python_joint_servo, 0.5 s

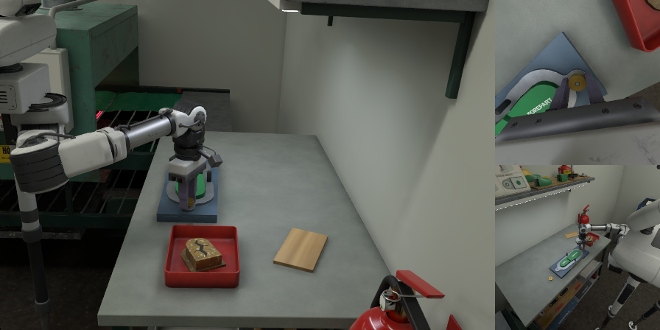R joints 77 100 -78 124 106 -94 -106, 613 -85 47, -1 1 -100, -41 -91 0, 31. Torso joints 526. Base. Camera 686 -1203 607, 6 92 -38, 100 -4 5
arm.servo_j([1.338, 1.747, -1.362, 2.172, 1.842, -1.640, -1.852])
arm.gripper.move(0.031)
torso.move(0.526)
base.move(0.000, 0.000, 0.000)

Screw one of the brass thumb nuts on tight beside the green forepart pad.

arm.servo_j([1.362, 1.881, -1.431, 2.169, 1.913, -1.513, -0.749])
arm.gripper.move(0.015)
